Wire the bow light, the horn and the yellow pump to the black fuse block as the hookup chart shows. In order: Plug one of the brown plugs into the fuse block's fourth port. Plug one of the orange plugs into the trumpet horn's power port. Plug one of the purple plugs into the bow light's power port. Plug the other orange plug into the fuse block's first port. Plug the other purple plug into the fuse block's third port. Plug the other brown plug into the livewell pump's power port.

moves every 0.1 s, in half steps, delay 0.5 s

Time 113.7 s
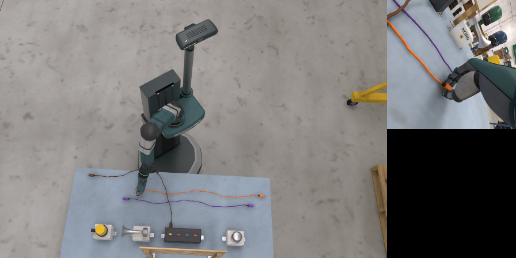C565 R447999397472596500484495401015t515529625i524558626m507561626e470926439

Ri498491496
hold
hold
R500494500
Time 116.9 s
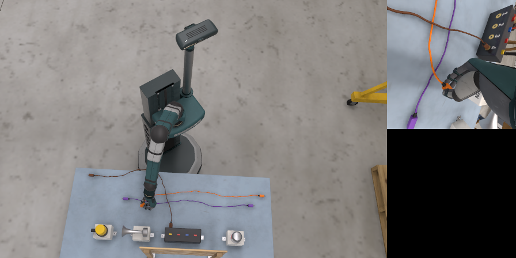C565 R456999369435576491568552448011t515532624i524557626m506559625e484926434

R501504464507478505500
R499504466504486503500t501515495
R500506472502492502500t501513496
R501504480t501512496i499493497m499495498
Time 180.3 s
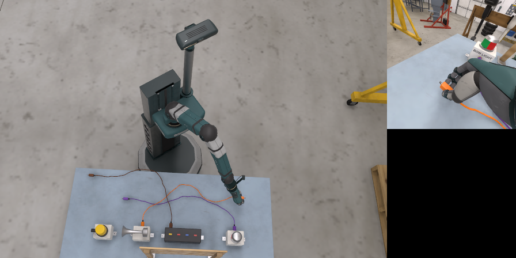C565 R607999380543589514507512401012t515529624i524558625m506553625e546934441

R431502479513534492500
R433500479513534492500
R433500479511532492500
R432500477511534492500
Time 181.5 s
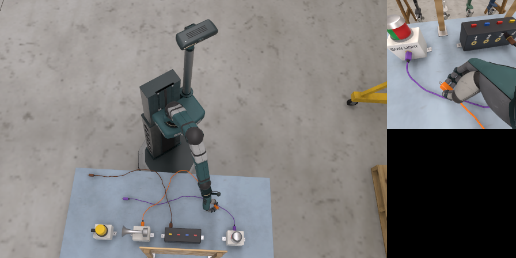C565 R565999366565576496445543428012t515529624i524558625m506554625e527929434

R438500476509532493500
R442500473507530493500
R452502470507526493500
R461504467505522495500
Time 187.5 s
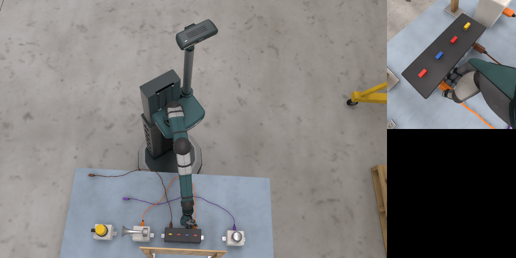C565 R534999337564570470424562481012t514528624i524556625m506553626e513939424

R487480520t501495500
R482472531
R479468537t500503500
R471466538501496504500
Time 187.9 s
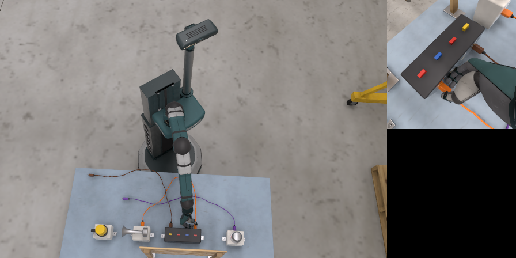C565 R533999338564570470424561481033t515519625i524568625m506566625e513938424

R463468537501490506500
R450472537499484510500
R442474536500478512500
R432478531500474516500
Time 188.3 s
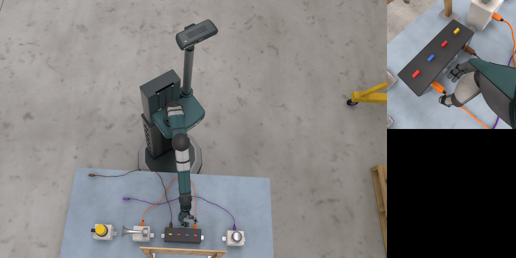C565 R529999344564570469423561481049t515514624i524578625m506578625e511931428

R423480530500470518500
R419484529500468518500
R415486529499468520500
R411492530499468520500
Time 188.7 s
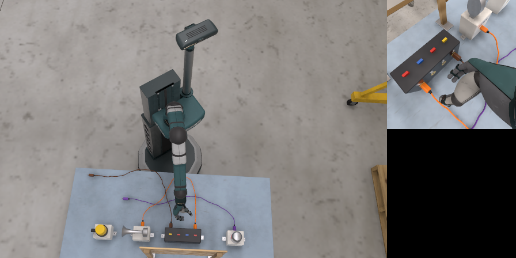C565 R519999353562575475422556472048t515515624i524578625m506578625e506923435

R409498532499470520500
R405504531497472521500
R403506531497472523500
R403508531497472525500
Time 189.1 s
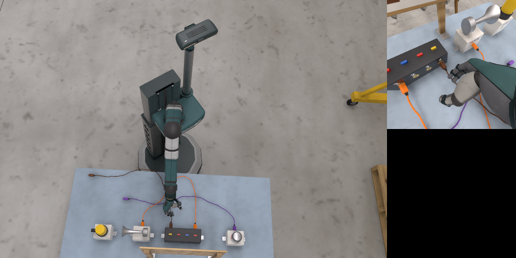C565 R502999360555583488423544454048t515515624i524578625m506578625e498918439

R403510531497472525500
R409510530499472524500
R415510527499472524500
R422510522497472527500
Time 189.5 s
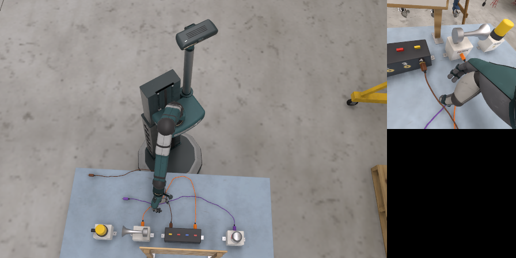C565 R482999367543590497429532437048t515515624i524578625m506578625e490916443

R428508518495474527500
R434508517495474527500
R438508516497476527500
R439508514499476526500
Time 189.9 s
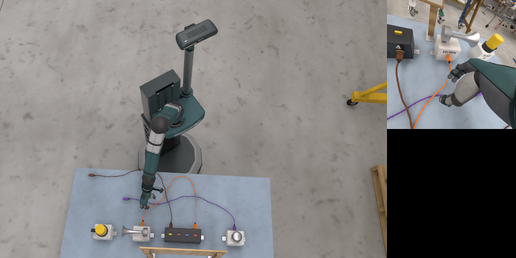C565 R463999373526597503439519423048t515515624i524578625m506578625e482916445

R437508514500476528500
R439510514500476528500
R446512515500478528500
R453516512501482524500
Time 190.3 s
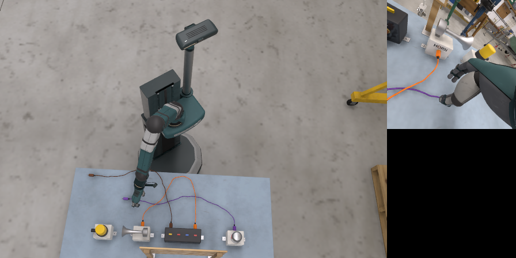C565 R448999377505600504453506412048t515515624i524578625m506578625e476917446

R461522509501486520500
R471524508500490514500
R483524506501494510500
R490518503
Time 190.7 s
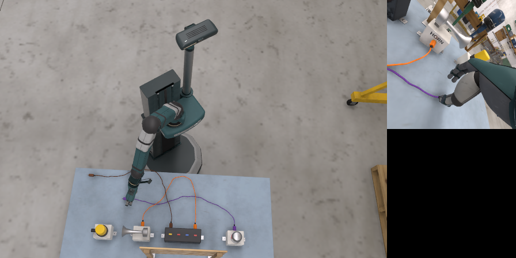C565 R435999379484599503469498405048t515515624i524578625m506578625e471919446

R496514501
R498508500
hold
hold
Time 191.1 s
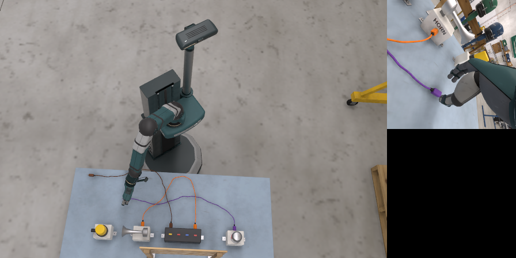C565 R428999381473596502477496403048t515515624i524578625m506578625e468923444

hold
R500518502t500505500i500495500m500495500
R501534504
R501538504t500505500m500495500
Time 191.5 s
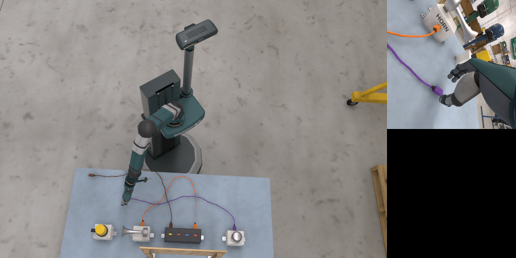C565 R427999381472596502477496403048t515515624i524578625m506578625e467925443

R500534502t500504500i500496500m500495500
R500526502t500504500i500496500m500495500
R500518502t500504500i500496500m500495500
R500508500t500504500i500496500m500495500
Rt500504500i500496500m500495500
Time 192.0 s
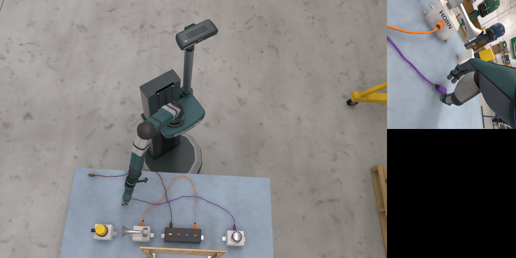C565 R427999382472596503477496403039t515519624i524574625m506574625e465929440

Rt500505500i500496500m500495500
Rt500505500i500496500m500495500
R500502500t499505500i500496500m500495500
Rt499505500i500496500m500495500
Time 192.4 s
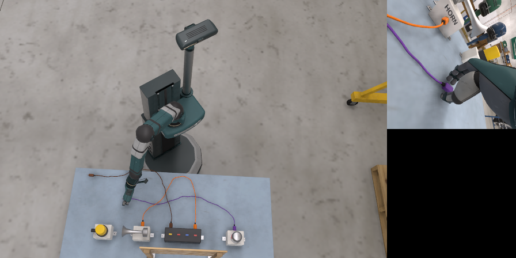C565 R427999382472596503477496403030t516524624i524569625m506568625e464932439

Rt500505500i500496500m500494500
Rt500500499i500495500m500499500
Rt500499499i500495500m500500499
Ri500495500
